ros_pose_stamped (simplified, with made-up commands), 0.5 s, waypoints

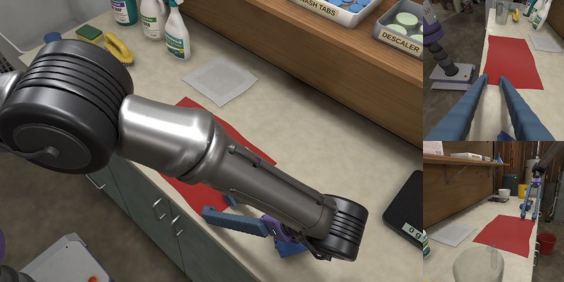R 598 -466 31, 5 64 -77, 100 -7 0, 46. Camera 277 -747 882, 43 42 -80, 69 -72 -1
pose: {position: {x: 0.5981, y: -0.4658, z: 0.0310}, orientation: {x: -0.687, y: -0.642, z: -0.251, w: 0.232}}
gripper: {position: 0.0457}

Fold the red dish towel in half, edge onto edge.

pose: {position: {x: 0.6008, y: -0.4658, z: 0.0275}, orientation: {x: -0.688, y: -0.640, z: -0.251, w: 0.232}}
gripper: {position: 0.0365}
